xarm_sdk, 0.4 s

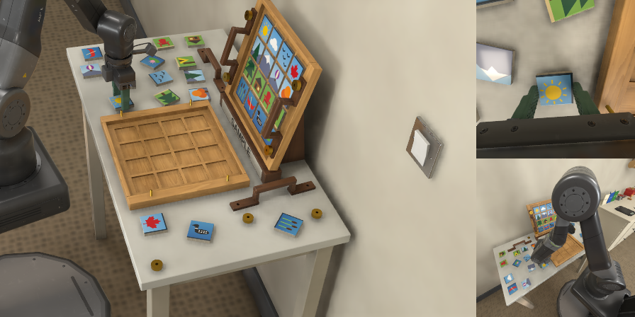R 420 139 841, 0 0 -100, -7 -100 0, 53. Base. Camera -175 -1270 2019, 43 60 -67, 85 -52 8
arm.set_servo_cartesian([420.1, 138.9, 841.4, -179.8, -0.1, -3.7])
arm.set_gripper_position(411)
base.move(0.0, 0.0, 0.0)

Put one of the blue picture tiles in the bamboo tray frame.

arm.set_servo_cartesian([445.8, 100.7, 877.3, -179.9, -0.6, 9.1])
arm.set_gripper_position(336)
base.move(0.0, -0.1, 0.0)
